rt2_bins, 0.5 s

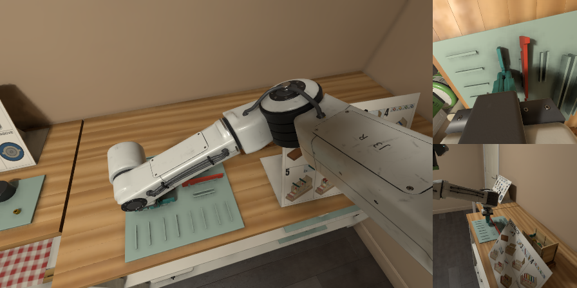R 795 237 34, 0 0 -100, 98 -18 0, 5. Base. Camera 510 163 611, 56 -27 -79, -43 -90 0

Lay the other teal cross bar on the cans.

0 136 84 195 127 128 163 254 128 128 128
